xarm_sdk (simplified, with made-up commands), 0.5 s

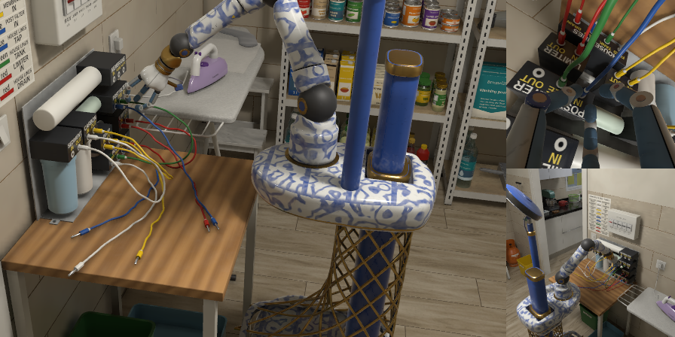R 637 -97 241, 62 0 -79, -1 100 -1, 26, tips 0 -21 147, 19 11 147, -18 10 147. Base. Camera -39 1747 1075, 14 -87 -48, -98 -18 4
arm.set_servo_cartesian([636.8, -96.7, 240.9, -179.1, 38.2, -178.9])
arm.set_gripper_position(154)
arm.move_thumb(0.0, -20.9, 147.3)
arm.move_index(18.7, 10.7, 146.8)
arm.move_middle(-17.6, 9.9, 146.6)
base.move(0.0, 0.0, 0.0)

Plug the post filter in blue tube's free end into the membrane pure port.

arm.set_servo_cartesian([565.2, -62.4, 242.5, -176.2, 32.7, -169.6])
arm.set_gripper_position(147)
arm.move_thumb(0.0, -20.2, 146.2)
arm.move_index(17.7, 9.8, 146.3)
arm.move_middle(-17.9, 9.9, 146.7)
base.move(-0.1, 0.1, 0.0)
